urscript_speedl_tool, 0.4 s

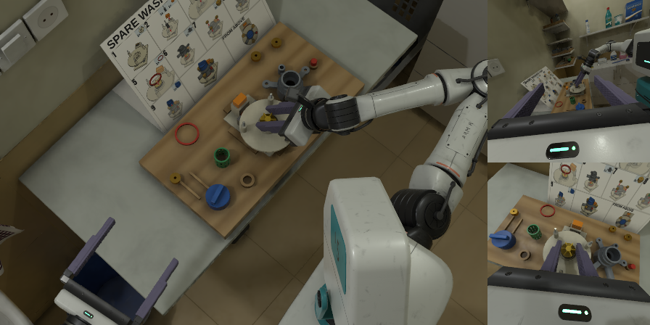R 23 1376 633, -56 77 32, 49 0 87, 36. L -214 1165 285, 52 7 85, 84 10 -53, 128. Camera 1493, -2 93 36, 100 2 0

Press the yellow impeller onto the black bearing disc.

speedl(in_tool([0.018, -0.001, -0.022, 0.00, -0.01, 0.02]), a=5) # right
rq_move(157) # right
speedl(in_tool([0.000, 0.000, 0.000, 0.00, 0.00, 0.00]), a=5) # left
rq_move(0) # left
